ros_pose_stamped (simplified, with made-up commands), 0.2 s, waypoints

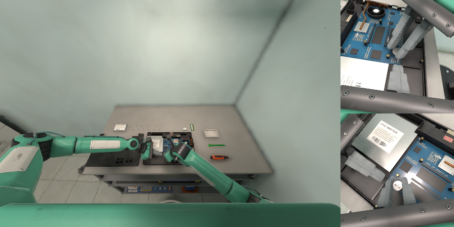R 471 20 38, 37 37 -85, 71 -71 0, 19. L 464 68 28, 1 -76 -64, -100 -1 -1, 0. Base. Head 0 46. Camera 133 1 760, 70 0 -72, 0 -100 0
right_pose: {position: {x: 0.4707, y: 0.0200, z: 0.0376}, orientation: {x: -0.888, y: -0.369, z: -0.253, w: 0.104}}
right_gripper: {position: 0.0186}
left_pose: {position: {x: 0.4642, y: 0.0678, z: 0.0276}, orientation: {x: 0.641, y: -0.641, z: 0.302, w: 0.294}}
left_gripper: {position: 0.0000}
base: {forward: 0.0000, left: 0.0000, turn_left: 0.000}
head: {pan: -0.002, tilt: 0.801}

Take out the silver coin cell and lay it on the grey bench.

right_pose: {position: {x: 0.4723, y: 0.0199, z: 0.0560}, orientation: {x: -0.889, y: -0.369, z: -0.250, w: 0.105}}
right_gripper: {position: 0.0167}
left_pose: {position: {x: 0.4622, y: 0.0694, z: 0.0160}, orientation: {x: 0.645, y: -0.643, z: 0.293, w: 0.290}}
base: {forward: 0.0001, left: -0.0002, turn_left: 0.000}
head: {pan: 0.009, tilt: 0.800}
